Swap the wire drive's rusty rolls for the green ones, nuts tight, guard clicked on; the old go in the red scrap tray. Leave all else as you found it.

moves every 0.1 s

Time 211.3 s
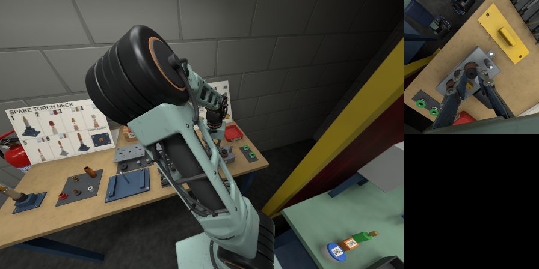C542 R513632360500600500402500520025e481517292

hold
hold
R500500500500496500500
R500500500500477500500
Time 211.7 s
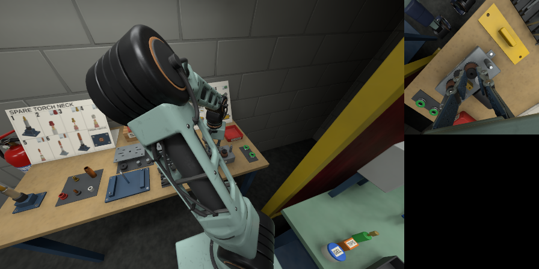C542 R513632360500600500402500518024e481516292

R500500500500458500500
R501500500500449500500
R501500500500448500500
R501500500500447500500
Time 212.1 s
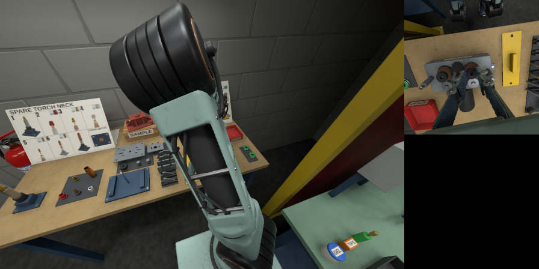C542 R513632360500600500409500459024e491512292

R501500500500447500500
R501500500501447500500
R501500500501447500500
R501500500501447500500
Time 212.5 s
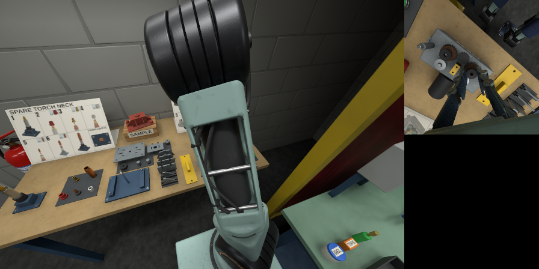C542 R513632360500600500476500403024e500509292

R501500500501447499500
R501500500501448499500
R501500500501447500500
R501500500500447500500
